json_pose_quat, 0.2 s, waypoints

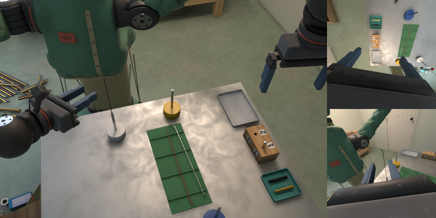R 567 96 1103, -74 63 -23, 63 77 9, 36. L 665 564 1204, 0 0 -100, 0 -100 0, 110. Camera 1073 262 1657, -62 4 -78, 7 100 0
{"right": {"position": [0.567, 0.096, 1.103], "rotation": [0.572, -0.238, -0.748, -0.240], "gripper": 0.036}, "left": {"position": [0.665, 0.564, 1.204], "rotation": [0.001, 1.000, 0.001, -0.001], "gripper": 0.110}}

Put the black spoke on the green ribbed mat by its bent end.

{"right": {"position": [0.563, 0.103, 1.102], "rotation": [0.622, -0.256, -0.693, -0.260]}, "left": {"rotation": [0.000, 1.000, 0.001, 0.000]}}
